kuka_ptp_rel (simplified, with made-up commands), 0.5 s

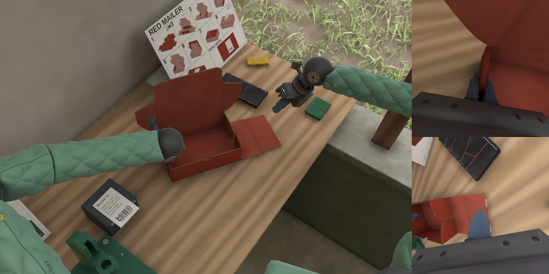R joints 96 71 -99 107 -76 61 35, 762 -395 82, 22 42 -88, -1 -90 -43, 0. L joints 112 26 -123 113 -114 59 93, 778 12 49, 50 -3 -87, -6 -100 0, 9. Torso joints 592. Base. Camera 41 175 1149, 54 -23 -81, -40 -92 0

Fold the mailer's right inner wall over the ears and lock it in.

R: PTP_REL {A1 -4.42, A2 -7.68, A3 -0.01, A4 -8.86, A5 10.63, A6 2.11, A7 -6.36}
L: PTP_REL {A1 0.37, A2 4.57, A3 -1.98, A4 -0.66, A5 -0.37, A6 -1.69, A7 -3.20}
L: GRIP(0.0)
SET_base({forward -0.1, left -0.2, turn_left -0.08})
